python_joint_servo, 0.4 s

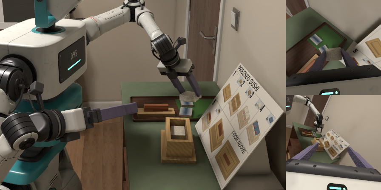R joints -3 37 47 131 -62 83 -55, 356 -250 1151, 50 86 -14, 82 -41 40, 128. L joints 115 62 -119 124 -117 89 132, 466 376 966, 38 42 -83, 89 -40 21, 64. Torso joints 359. Base. Camera 655 -1166 1605, -22 89 -39, 97 25 3
right.servo_j([-0.052, 0.652, 0.820, 2.281, -1.088, 1.445, -0.958])
right.gripper.move(0.128)
left.servo_j([2.002, 1.087, -2.085, 2.172, -2.050, 1.555, 2.305])
left.gripper.move(0.064)
torso.move(0.359)
base.move(0.000, 0.000, 0.000)

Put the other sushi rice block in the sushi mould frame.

left.servo_j([2.007, 1.070, -2.031, 2.344, -2.089, 1.468, 2.254])
left.gripper.move(0.063)
